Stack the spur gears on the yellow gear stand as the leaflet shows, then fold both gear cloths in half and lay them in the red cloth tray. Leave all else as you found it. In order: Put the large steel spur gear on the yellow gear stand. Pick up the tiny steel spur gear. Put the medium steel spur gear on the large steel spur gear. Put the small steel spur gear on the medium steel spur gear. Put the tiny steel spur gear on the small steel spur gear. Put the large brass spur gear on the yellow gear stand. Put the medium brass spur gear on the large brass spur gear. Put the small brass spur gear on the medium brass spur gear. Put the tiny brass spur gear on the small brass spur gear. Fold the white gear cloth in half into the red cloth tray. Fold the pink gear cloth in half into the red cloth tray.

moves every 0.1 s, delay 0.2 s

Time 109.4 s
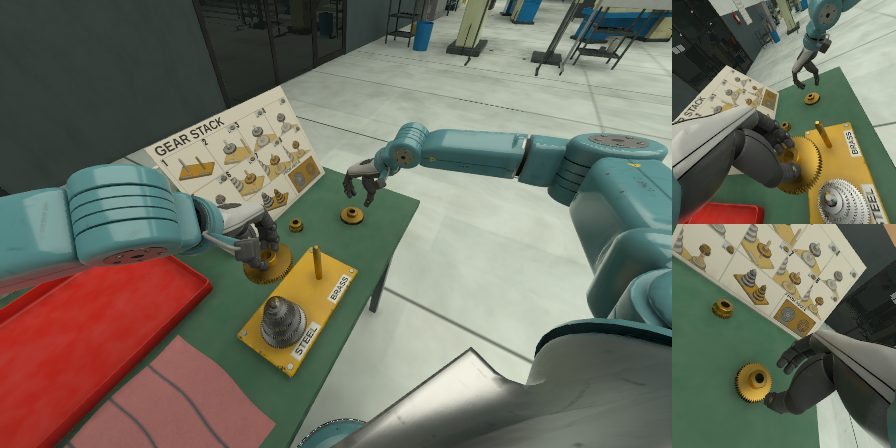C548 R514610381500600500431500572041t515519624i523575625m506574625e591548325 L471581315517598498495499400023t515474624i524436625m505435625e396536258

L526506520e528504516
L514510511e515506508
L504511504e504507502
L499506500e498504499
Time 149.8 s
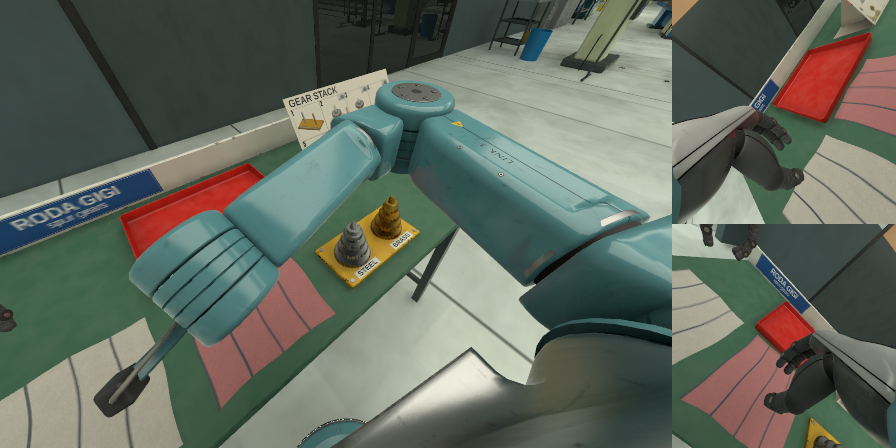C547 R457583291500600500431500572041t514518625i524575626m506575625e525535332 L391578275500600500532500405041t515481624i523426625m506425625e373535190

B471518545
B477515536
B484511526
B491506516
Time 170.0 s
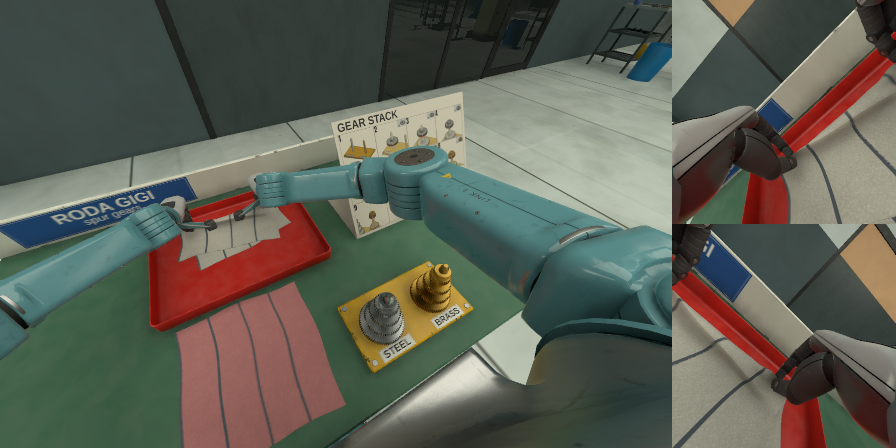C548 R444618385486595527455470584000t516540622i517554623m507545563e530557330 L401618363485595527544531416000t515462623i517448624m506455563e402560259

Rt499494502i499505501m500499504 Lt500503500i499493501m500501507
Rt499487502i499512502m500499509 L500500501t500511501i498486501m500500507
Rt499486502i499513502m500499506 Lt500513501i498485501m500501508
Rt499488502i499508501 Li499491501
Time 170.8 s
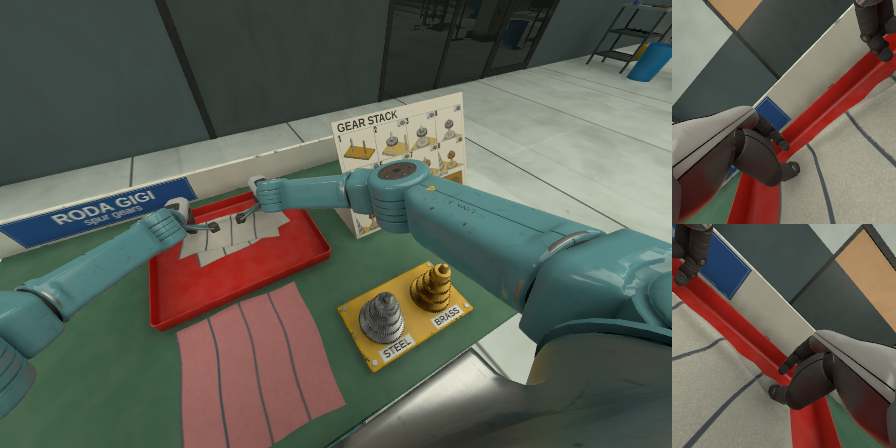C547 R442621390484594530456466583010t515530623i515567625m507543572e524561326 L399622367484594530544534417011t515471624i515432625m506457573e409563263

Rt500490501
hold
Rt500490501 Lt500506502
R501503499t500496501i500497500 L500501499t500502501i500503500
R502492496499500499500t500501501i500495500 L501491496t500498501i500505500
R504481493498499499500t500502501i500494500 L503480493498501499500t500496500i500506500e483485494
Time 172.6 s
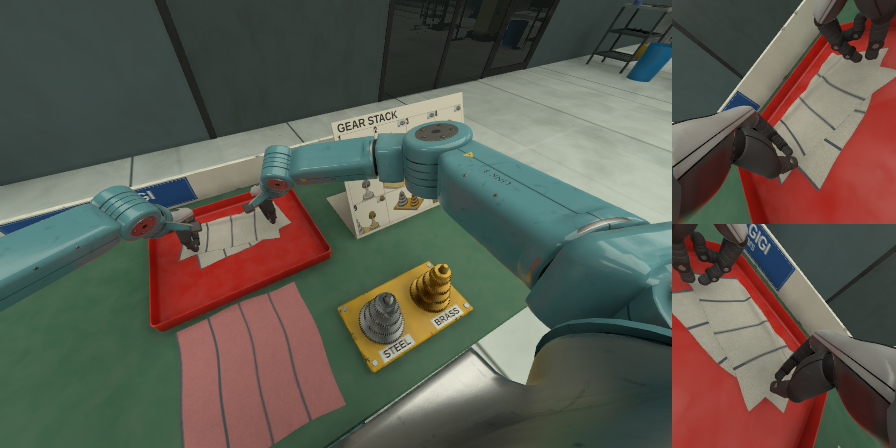C547 R454617368506600495434508574000t515537625i516556626m506543574e536549333 L413616344500600492525492403000t515463624i516444625m506457574e395551256

R504501492 L505501492
hold
L500500500499501500500
L500500500
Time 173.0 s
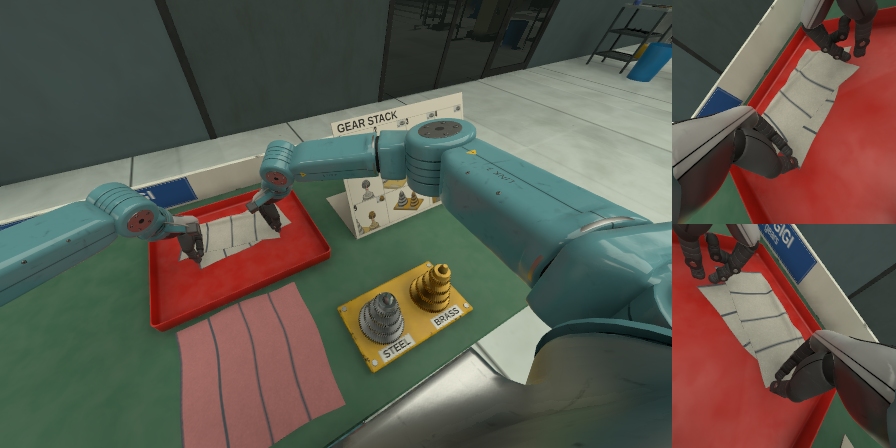C547 R458617362515598486430520568000t515537625i516556626m506543574e537548334 L417617338504598481518480404000t515463624i516444625m506457575e395550256

L500500500500500500500
hold
L500501500
R500505499 L500506498
R500511498 L500511496
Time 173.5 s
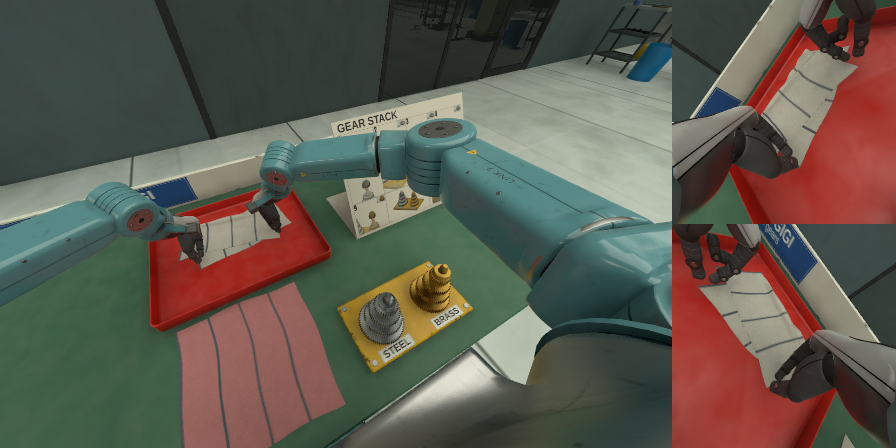C548 R458617361515598486430521568000t515537625i516556626m506543574e537548334 L417617337504598480517479404000t515463624i516444625m506457575e395550256

R500513497 L499513495
R501511497 L499511496
R501507499 L500507497
L501503499
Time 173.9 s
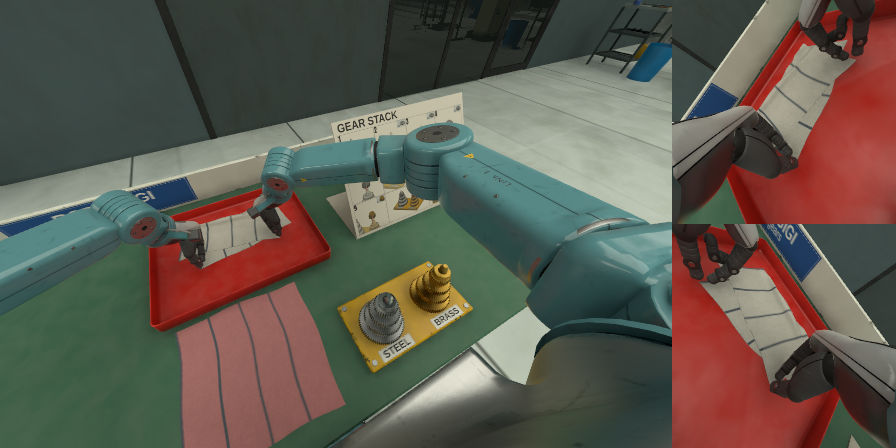C548 R458621361515598485430521568000t515537625i516556626m506543574e536550333 L417621336504598480517479404000t515463624i516444625m506457575e395552255

hold
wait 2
Ri499501500 L500500500
R500501499500499500500 L500501500
L500502500
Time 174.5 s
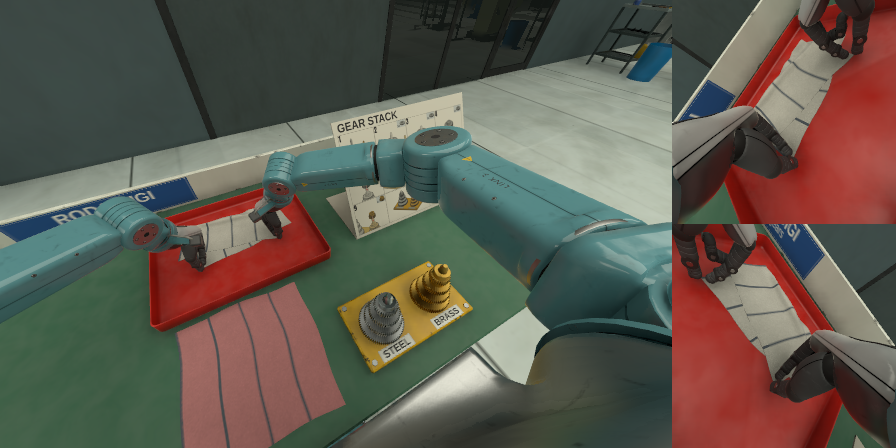C548 R458623360515598486430521568000t515537625i516556626m506543574e536551333 L417623335504598480517479404000t515463624i516444625m506457575e395553255

R500502500 L500502499
Ri500502500 L500502499
R501502500
R502502500 L498502500
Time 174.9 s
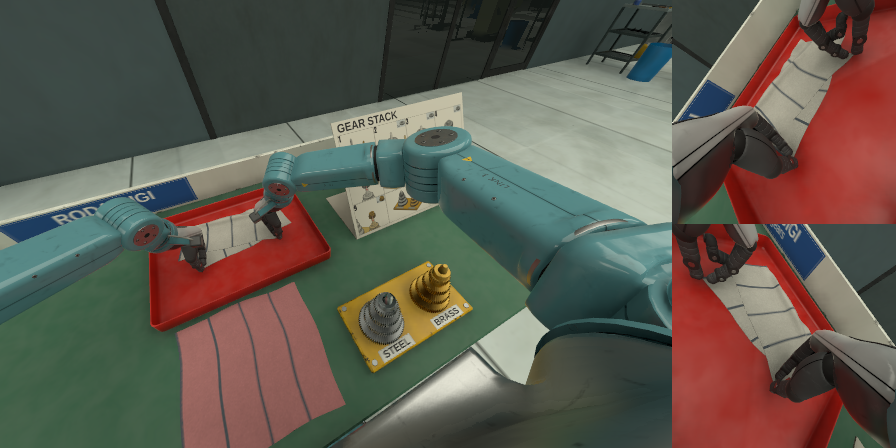C547 R458623360515598486429520568000t515537625i516555625m506543574e536551333 L417623335504598480517480404000t515463624i516444625m506457575e395554255

R503502501 L496502500
R504502503i499502501 L494502500i500498501
R505502504499500499500 L493502500
R506502505 L492502499
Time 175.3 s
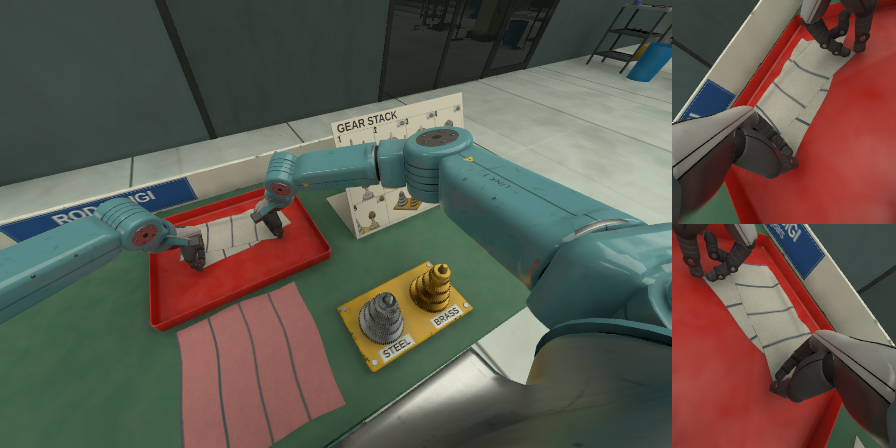C547 R458623361515598486429520568000t515537625i516556625m506543574e537551333 L416623336504598480517480404000t515463624i516445625m506457575e394554255

R507502505 L491503499i499496501
R506502505i499503501 L491503500
R506502504 L492503500
R505502503 L493503500i499495501
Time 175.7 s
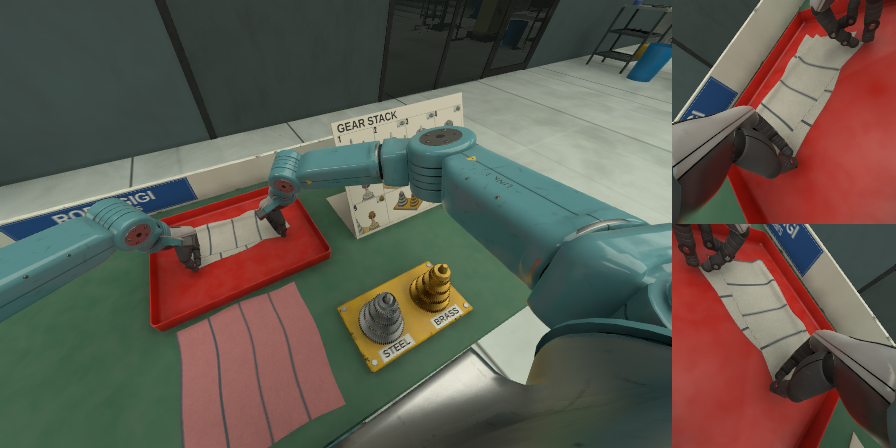C547 R460623362515598485429521567000t515537625i516555625m506543574e538551334 L413623335504598480517480404000t515463624i516446625m506457575e394554254

R504502503i499504501 L495503499
Ri499504500 Li499494502
hold
L498503500
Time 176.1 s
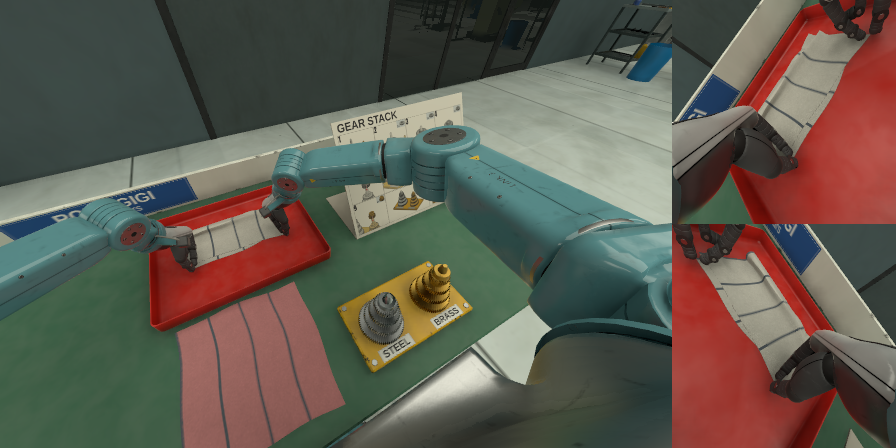C547 R462623363515598485429521567000t515537625i516556626m506543574e539551334 L411623335504598480517480404000t515463624i516445625m506457575e393554253

Li499494501
R501500501 L498501500
R501489501i499503501 L498491499
R500477500501501500500i499502501 L499479500499499500500i499494501
R499473500i500499501 L500473500i500501500
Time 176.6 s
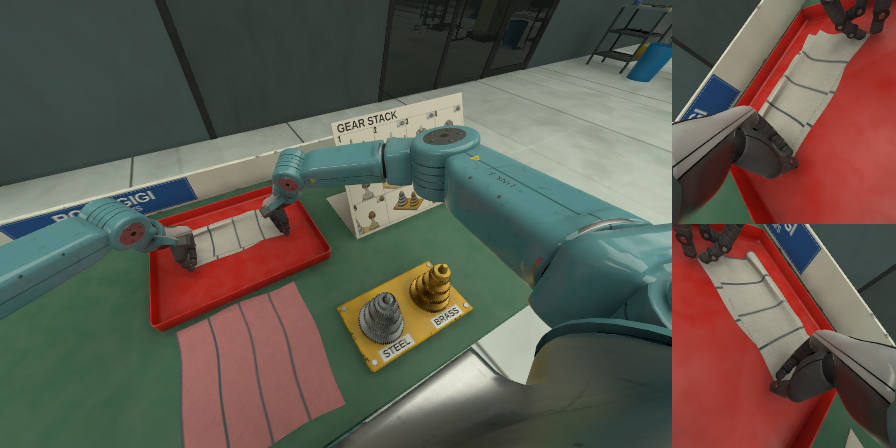C547 R462623363515598485429521567000t515537625i516557625m506543574e539551334 L411623335504598480517480404000t515463624i516444625m506457575e393554253

R500478500i501498500 L500477500i501503499
R500487500 L500487501i501504499
Ri500498499
hold
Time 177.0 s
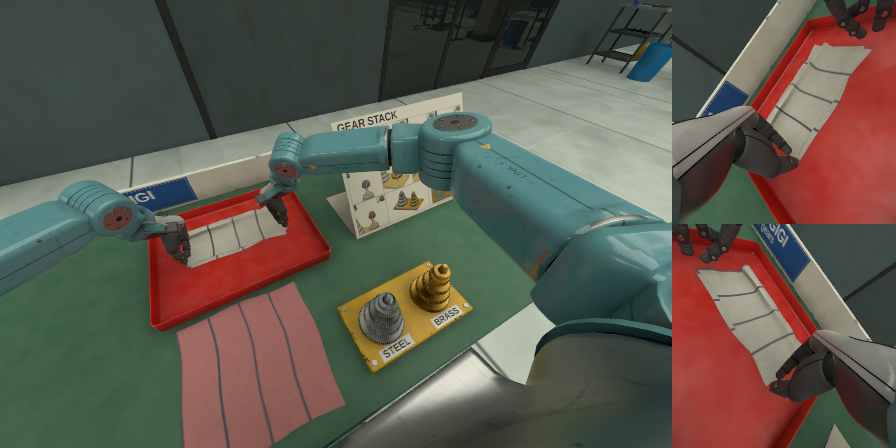C547 R462613363515598486430521568000t515537625i516558626m506543574e541546335 L410613335504598480518479404000t515463624i516441626m506457575e392549253

hold
B496503499
B486510498
B473518496
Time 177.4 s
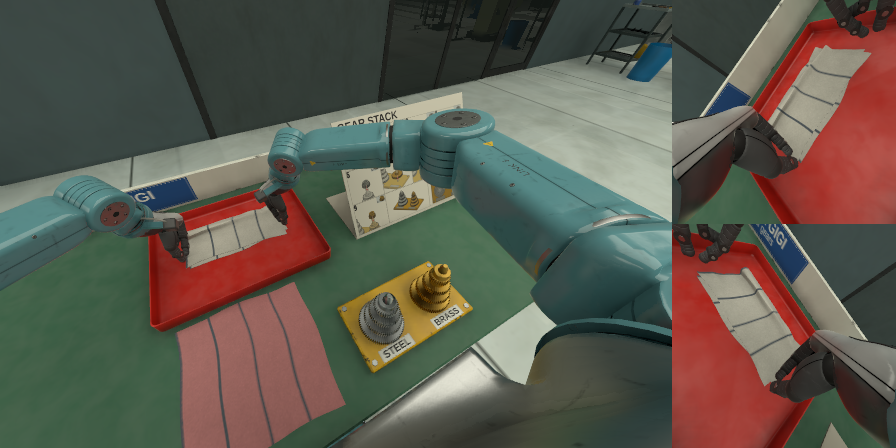C548 R462612363515598486430521568000t515537625i516556625m506543574e542545335 L410613335504598479518479404000t515463624i516443625m506457575e392549253

B465523494
B464524494
B471520495
B483512497
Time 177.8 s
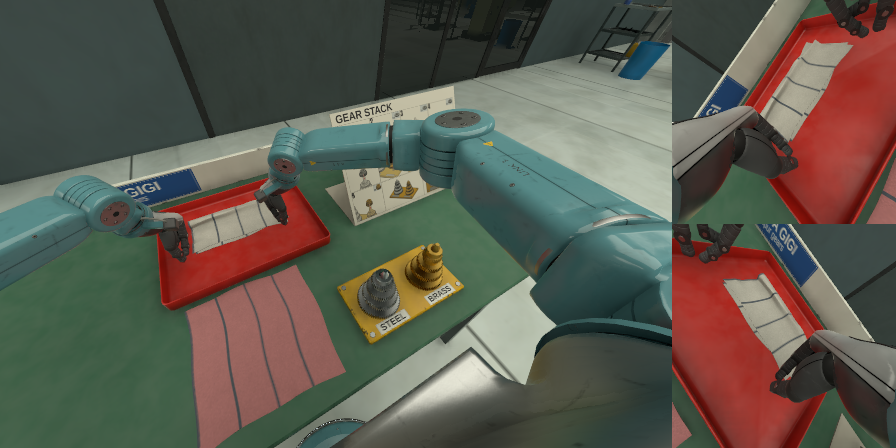C547 R462612364515598486430521568000t515537625i516556625m506543574e541545338 L410612336504598479518479404000t515463624i516443625m506457575e392549256

hold
hold
hold
hold
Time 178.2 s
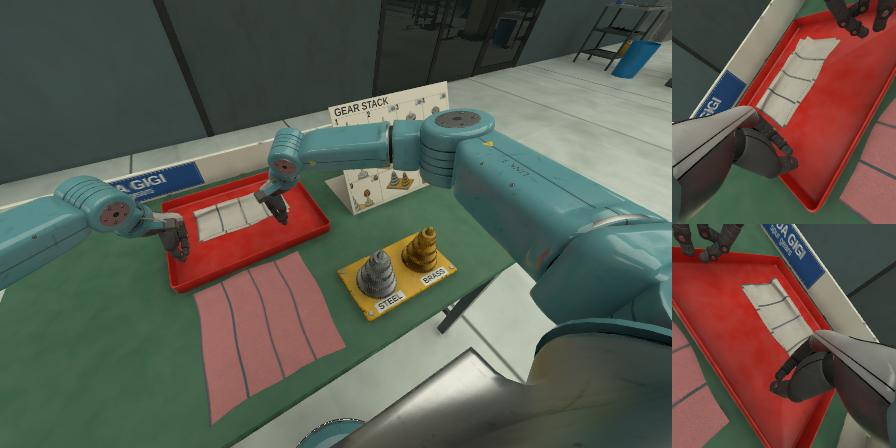C547 R462612363515598486430521568000t515537625i516556625m506543574e541545335 L410613335504598479518479404000t515463624i516443625m506457575e392549253

hold
hold
hold
R506492485502503501500t500495500i499506500 L509492487502497501500t500506500i499494500
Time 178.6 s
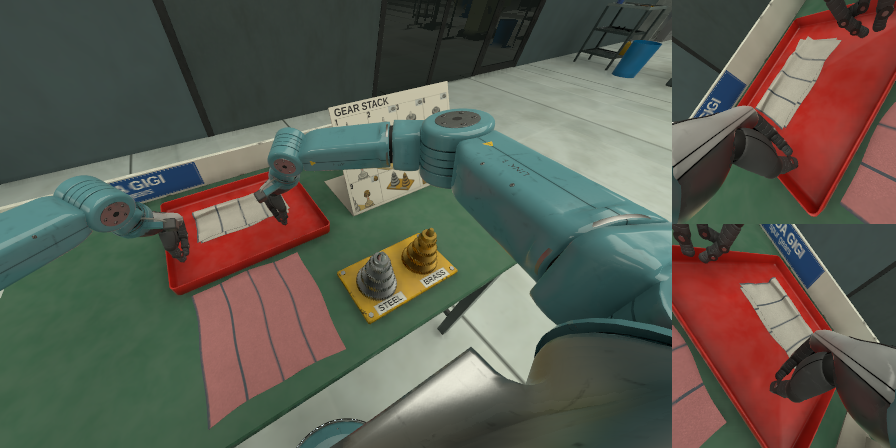C547 R462612363515598486430521568000t515537625i516556625m506543574e542545335 L410613335504598479518479404000t515463624i516443625m506457575e392549253

R513484469503507502500t500489500i499512500 L518484473504495501500t500512500i499488500
R518481458504509503500t500485500i499516500 L524480464505493502500t500516500i499484500
R520483453505510504500t500483500i500518500 L528483460505492502500t500518500i500483500
R521490450505511504500t500482500i500518500 L530490457506492502500t500518500i500483500e488497482
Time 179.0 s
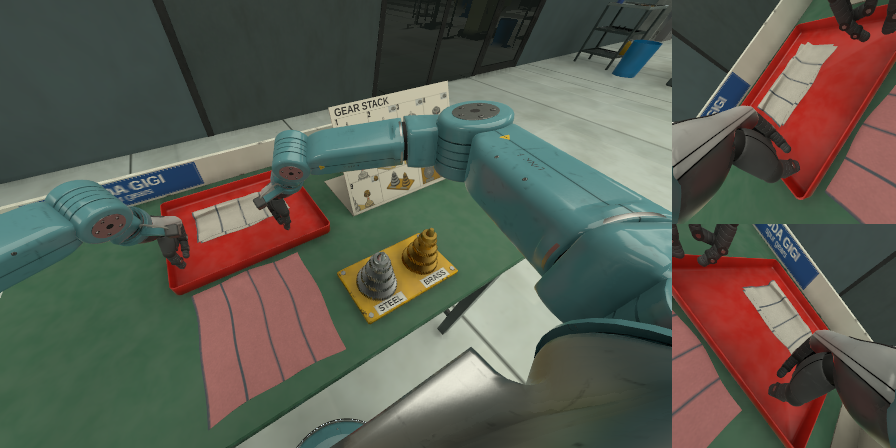C547 R466608355512599488434517573009t515530625i515564625m506543574e547543336 L415608328503599484523483404010t515471625i516435625m506457575e388547249

R521498448505511503500t500482500i500517500 L531497455506491502500t500517500i500484500e492502487
R521507448504511503500 L531506455506491502500e497509493
R520514451504511503500 L529513458505492502500e501516498
R517515459504509502500 L525514466504494501500e504517501
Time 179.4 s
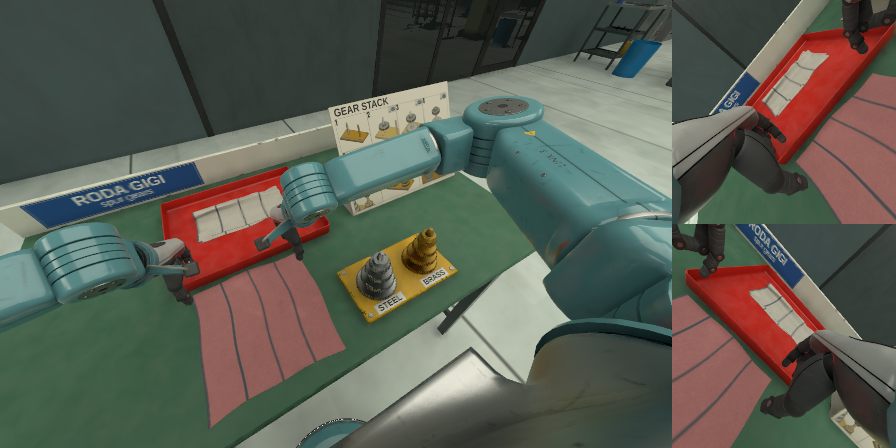C547 R474605334504600495446506584042t515508625i515587626m506543574e556541336 L428605310501600494536494407042t515493625i515414625m506457575e382546241

R512512469503506502500 L519513474503495501500e505515503
R506507483 L510507486
R502503495 L503503496500499500500
L500501500
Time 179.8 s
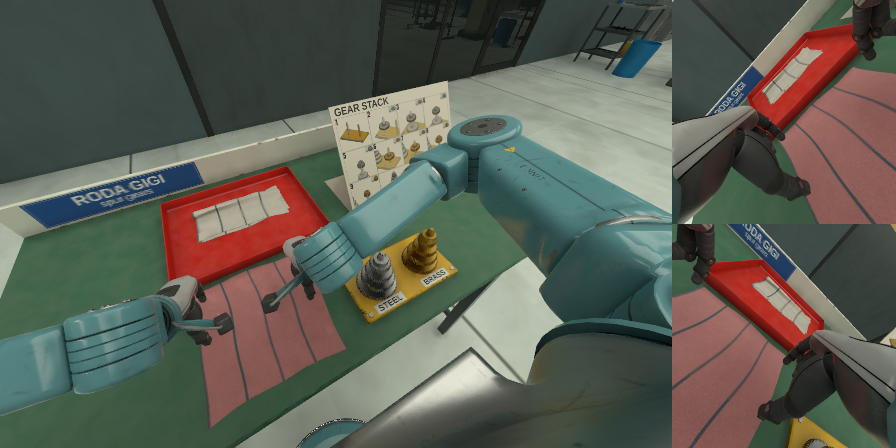C547 R481610318499600500456499590047t515504625i515589625m506543574e553548335 L438610297500600500544500410047t515496625i515411625m506457575e383553241

hold
R500502500 L500501499
R501510499 L501510497499499500500
R501519497500499499500 L502519494499498500500
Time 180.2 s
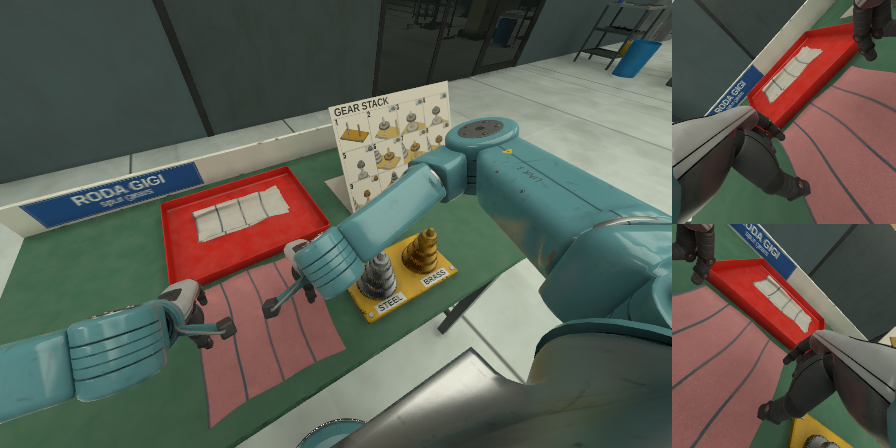C548 R481610318500600500456500590047t515504625i515589625m506543574e553549335 L438610297500600500544500410047t515496625i515411625m506457575e384554241

R501524497500498499500 L501524493
R501524498 L501524494500499500500
R501521499 L501521497
R500517500 L500517499e502506500
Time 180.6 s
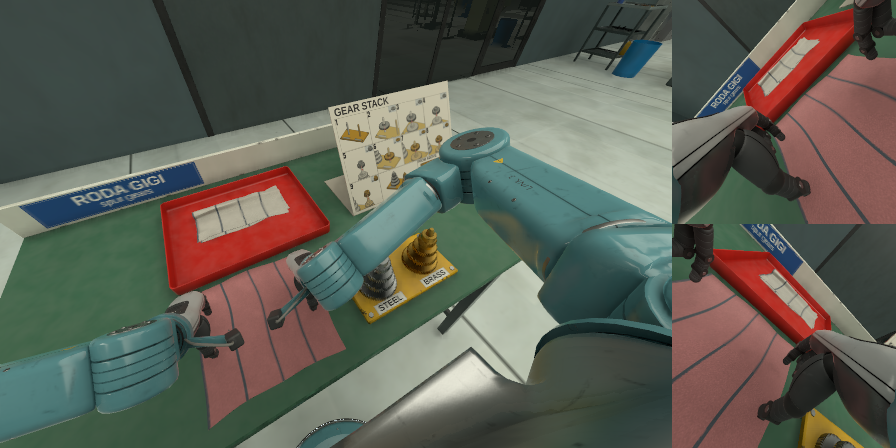C548 R482618317501600500454500589047t515504625i515589625m506543574e552552335 L439618294500600499546499411047t515496625i515411625m506457575e385558240

R500509500 L499510500
L500503500
R500500500
hold
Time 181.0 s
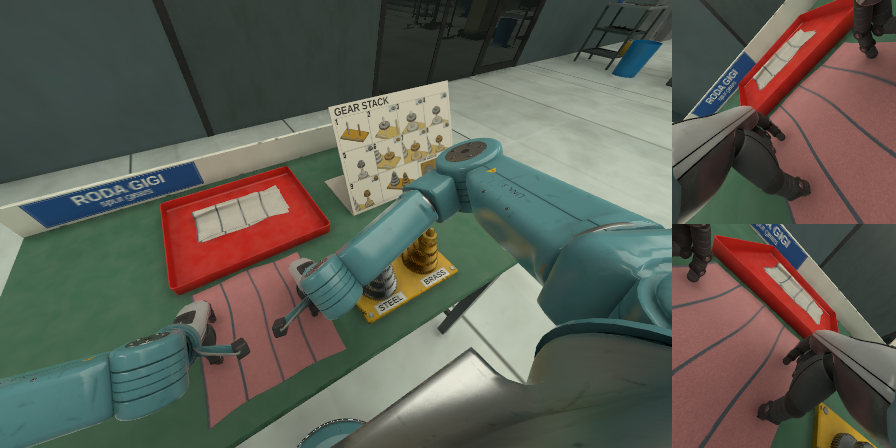C548 R482624316501600500454500589047t515504625i515589625m506543574e552556334 L439624294500600499546499411047t515496625i515411625m506457575e386561239

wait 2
R500501500 L500501500
R500502500 L500502500
R500502500i500499500 L500503500
R500503500t500504500i500495500m500500499 L500504500
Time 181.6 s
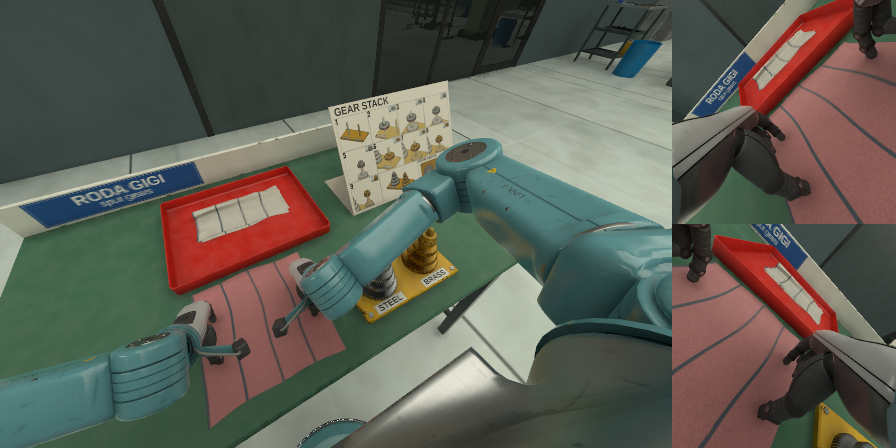C547 R482624317500600500454500589047t515504625i515589625m506543574e552556334 L439624294500600499546500411047t515496625i515411625m506457575e386561239

Rt500508500i500490500m501500497 L500505500
Rt500510500i500489500 Lt500499500i500499500
Rt501516500i501485500m500500497 Lt500496500i500505500
Rt501517499i502484499m500500497 L499504500
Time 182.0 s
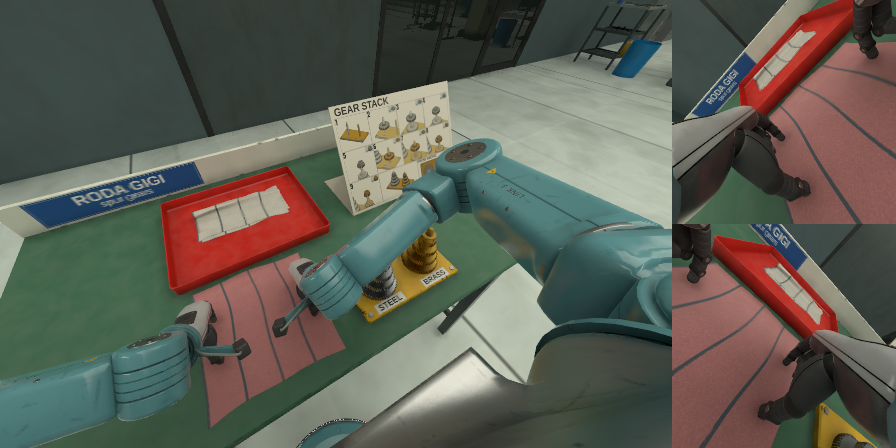C547 R481624317500600500454500589044t515505625i515586625m506543572e552557334 L439625294500600500546500411048t515497624i515411625m506457575e386562240

Rt501517498i501485498m500500497 Lt500495500i500506500
R501503500t501517498i501486498m500500497 L499503499
Rt501518497i501489498m500500497 Li501506500
R500502502t501516497i501491498m500500497 L500504499t500495500i500501500
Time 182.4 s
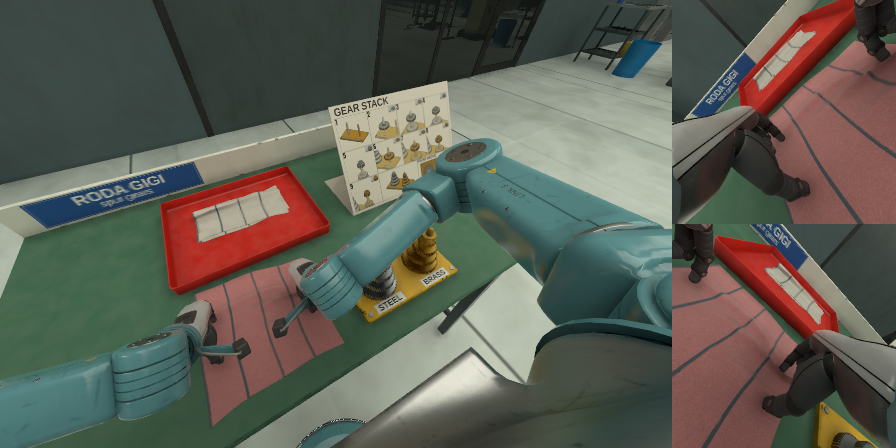C547 R482624316501600500454501589025t515516624i516570624m506543568e552556334 L439624294500600500546500411047t515496624i515412625m506457575e386562240

Rt501514498i501492499m500500497 Lt500495500
R500502501500500500500t500509499i500493499
Rt500508499i500494499m500501498 Lt501495500
R500502501t500509498i500494499 Lt501495500
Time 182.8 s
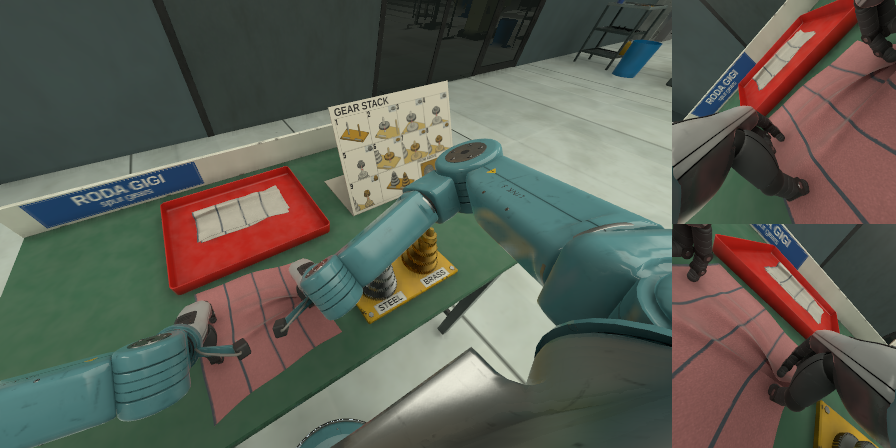C547 R482625316501600500454501589005t516531622i517559622m506543565e552557334 L439624294500600500546500411046t514495624i514412625m506457575e386562239

Rt500509498i500495499m500501499
R500503501t500509498i500495499 Lt501494500
Rt500509498i501494499
R500503501i501494498
Rt500510497i501493497 Lt501497501i501504501
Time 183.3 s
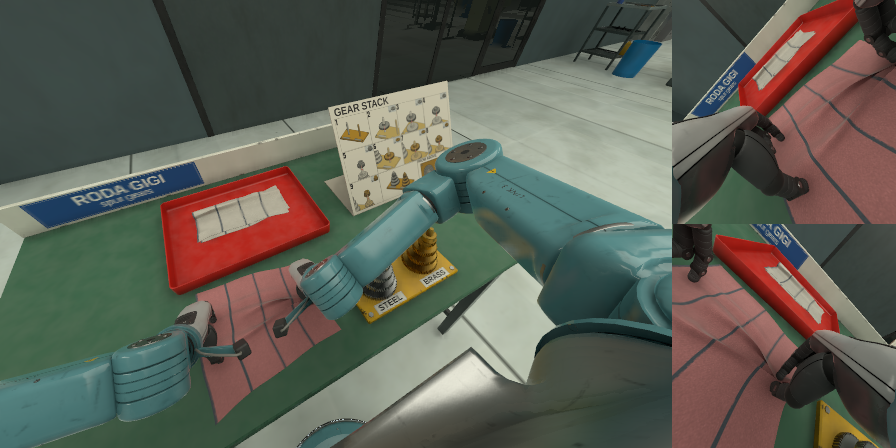C547 R482625316500600499454501589000t516536622i517554622m506545563e552557334 L439625294500600500546500411044t515494624i514412625m506457575e386562240

R500503501i501492497 Lt501490500i501511500m500500498
Lt501484500i502517500m500500497
R500502501i501493498 L499504500t501482499i502518499m500500497
Lt501483498i501516498m500500497
R500503501t500511497i501492497 L499504500t501484498i501515498m500500497
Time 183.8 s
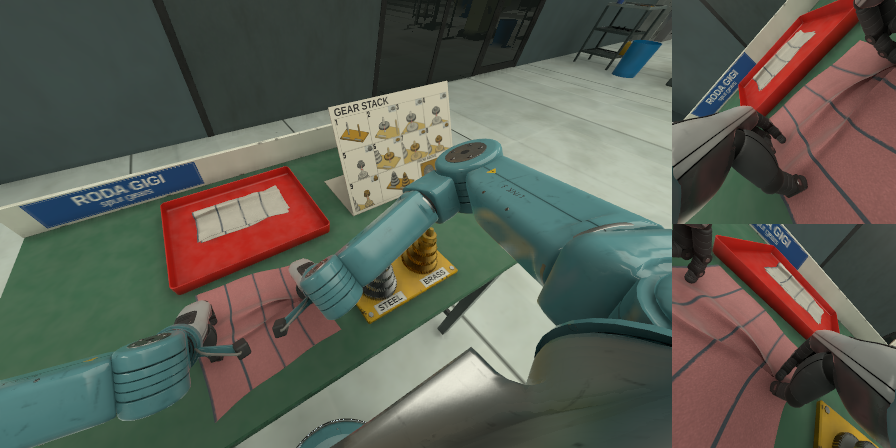C547 R482624316500600499454501589000t516536623i517553623m506545562e552557334 L439624294500600500546500411035t515488624i515419625m506457572e386562240

Rt501511497 L499503500t501485498i501512498m500500497
Lt501486498i501510499m500500497
Rt501512496 Lt501488498i501508499m500500497
Lt501489498i501507499m500500497
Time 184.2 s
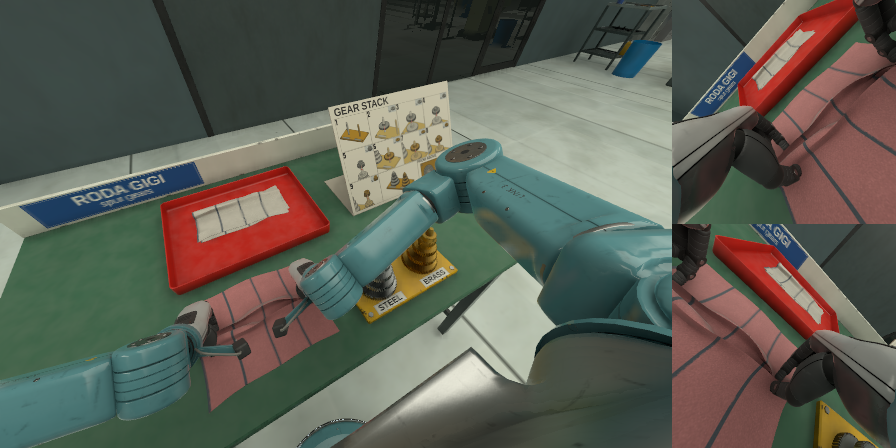C547 R482624317500600500454501589000t516536623i517553623m506545562e552557334 L439625294500600499546499411012t515473623i516436623m506457569e386562240

Lt500491498i500507498m500500497
Lt500493498i500507498
R500502501 L500501499t500494498i500508498m500499498
R500501501 L500498499t500494499i501508498
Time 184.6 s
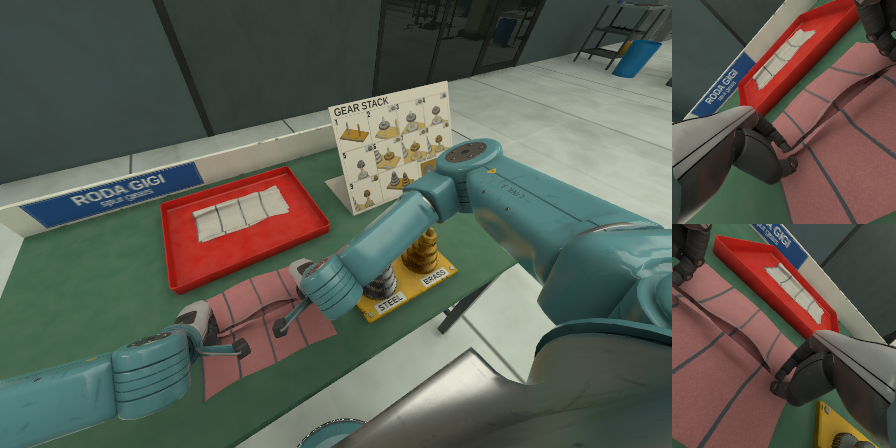C547 R482624316500600500454501589000t516536623i517553623m506545562e552557334 L439625294500600500546500411000t516463621i516441623m506456565e386562239

R500499501500499500500 L500496500500499500500t500494499m500499499
R500497500 L500494501t500494499i501507498
R500496500i502491497 L500495501t500493499i501508498
L500497500
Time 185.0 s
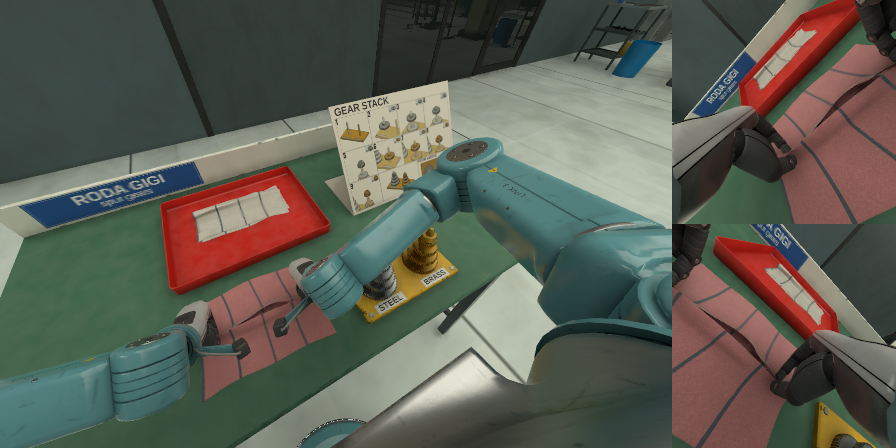C548 R482624316500600500453501588000t516537623i517553623m506545562e552556334 L439624293500600499547500412000t517460621i516444623m506455563e386562239

Lt500493498i502509498
Lt500492497i502510497
Lt500491497
Lt500490497i501510496
R500498500 L500498500
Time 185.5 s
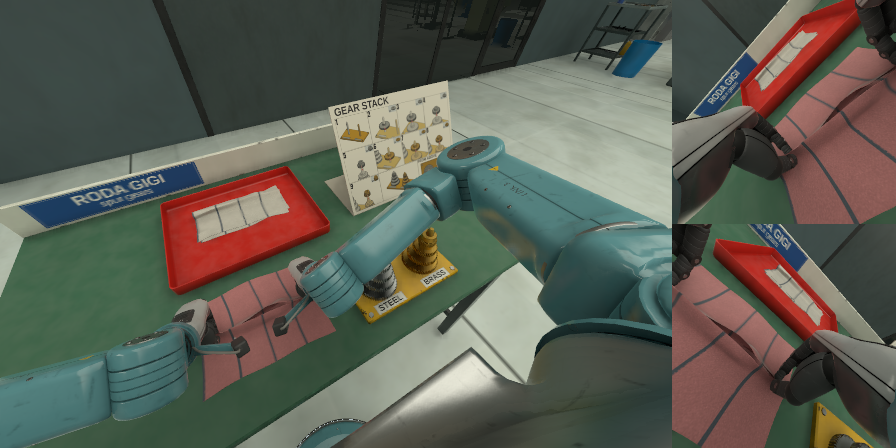C548 R482623316500600500453501588000t517538623i518552623m506545562e552556334 L439623294500600500547500412000t517461623i517445624m506455563e386561239

R500493500 L500494500
R500489500 L499490500i502511496
R500487500 L499489500t500490496
R500483500 L500483500
R500474500 L501474500t500489496e497484503
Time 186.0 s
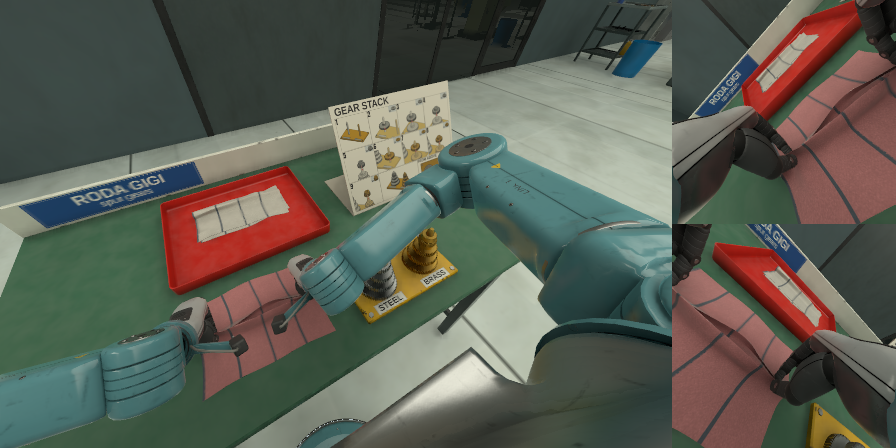C548 R482620316500600499453501588000t517538623i518552623m506545562e553554334 L439620294500600500547500412000t517460623i516445624m506455563e385560239

R500465500 L500465500e496478504
R501460500i501491496 L500460500e496477504
R500458500 L500459500e497478504
R500458500 L500458501e498476505
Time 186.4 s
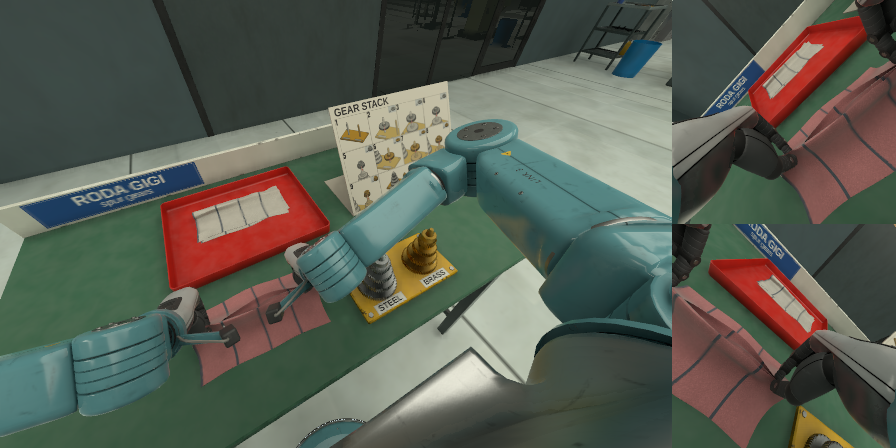C548 R482610317500600500453500588000t517538623i518552623m506545562e553548335 L439610294500600500547500412000t517460623i517445624m506455563e384554241

R500461500 L500460500
R500466500 L500466500
R500475500 L500476500
L500489500
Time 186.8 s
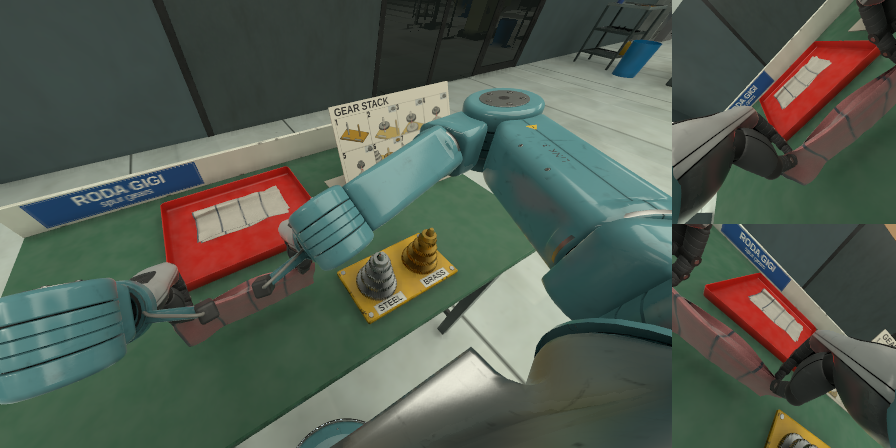C548 R482592316500600500453500588000t516538623i518552623m506545562e554538336 L439592294500600500547500412000t517460623i517445624m506455563e383544242

R500498500
hold
hold
L500500500
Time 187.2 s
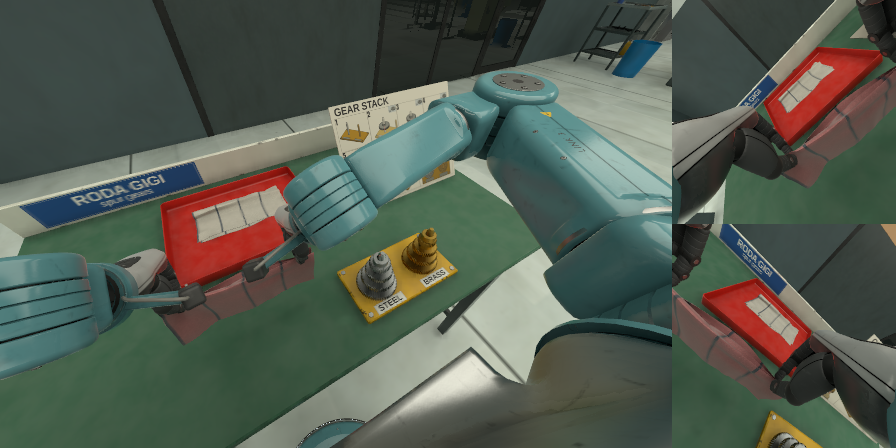C548 R482585316501600500453501588000t516538623i518552623m506545562e554534336 L439585294500600500547500412000t517460623i517445624m506455563e383541243

hold
R500500501
hold
hold
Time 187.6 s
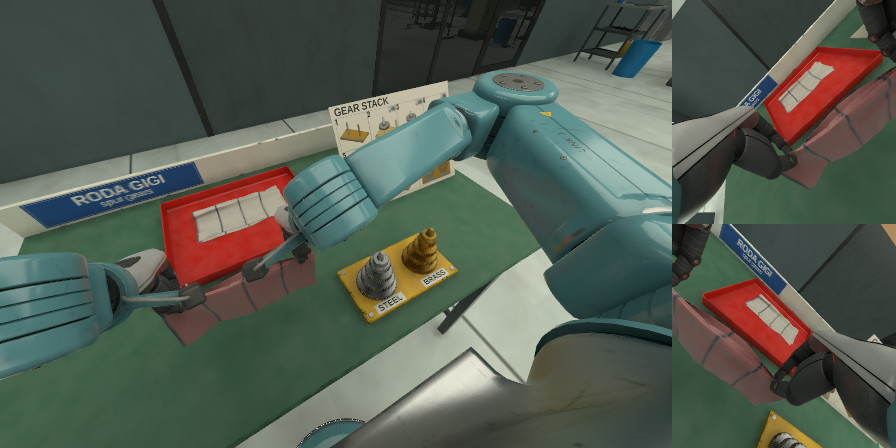C548 R482585316501600500453501588000t516538623i518552623m506545562e554534336 L439585294500600500547500412000t517460623i517445624m506455563e383541243

hold
hold
hold
hold
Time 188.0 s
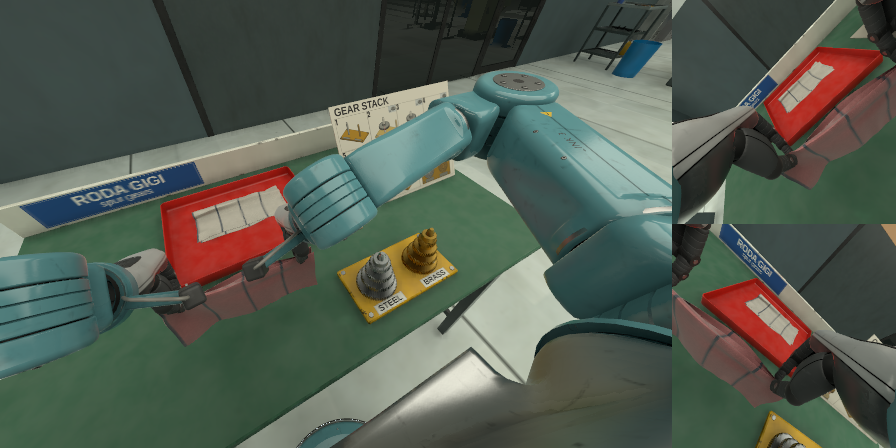C548 R482585317501600500453501588000t516538623i518552623m506545562e554534336 L439585294500600500547500412000t517460623i517445624m506455563e383541243

hold
hold
hold
hold
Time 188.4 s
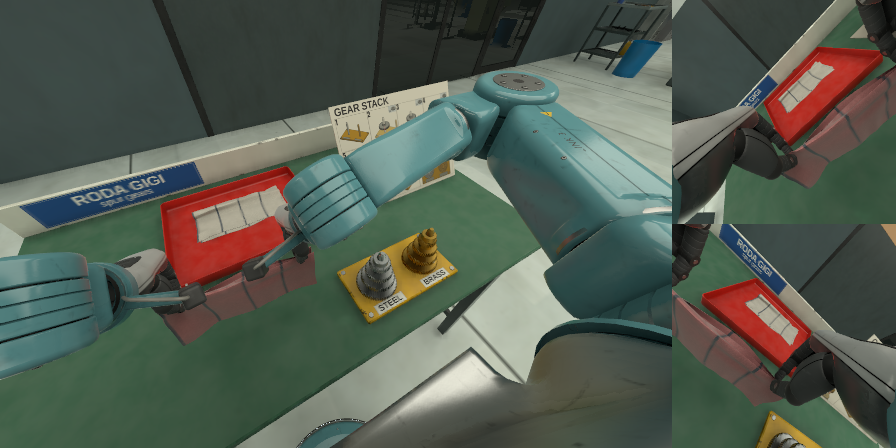C548 R482585317501600500453501588000t516538623i518552623m506545562e554534336 L439585294500600500547500412000t517460623i517445624m506455563e383541243

hold
hold
hold
hold
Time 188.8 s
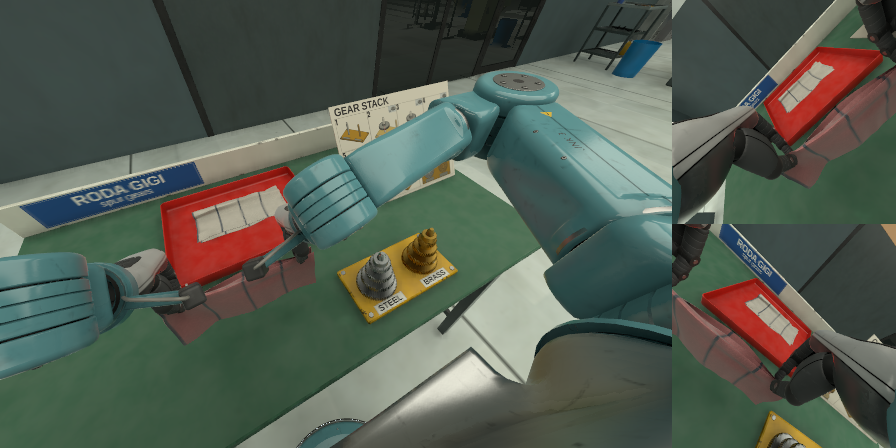C548 R482585317501600500453501588000t516538623i518552623m506545562e554534336 L439585294500600500547500412000t517460623i517445624m506455563e383541243

R498499516497500499500 L499499516497500498500
R496498533494499497500 L498498533494499496500
R496498543493498496500 L498497543492498496500
R496498544493498497500 L497498544492498496500e515494520
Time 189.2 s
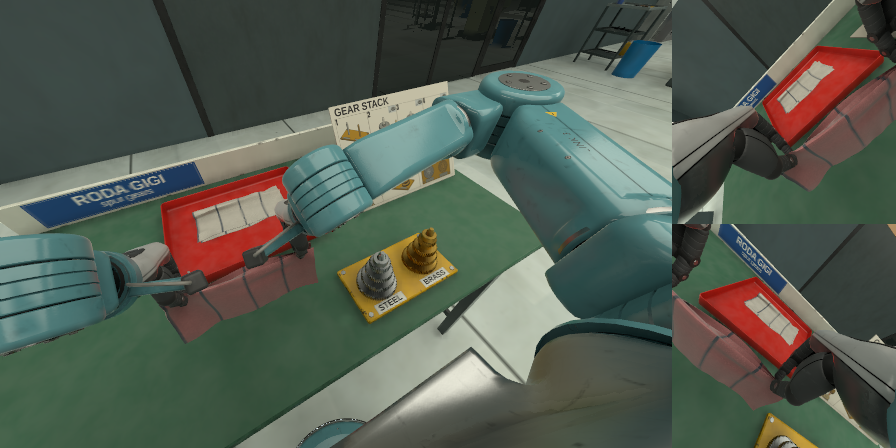C547 R482585319501600498453502588000t516538623i518552623m506545562e556534336 L438585296501600498547498412000t517460623i517445624m506455563e383541244

R496500537494499497500 L497500535494499496500
R496504527495499498500 L496505525496500497500
R495513520 L495514518
R494520517 L494521516501500500500
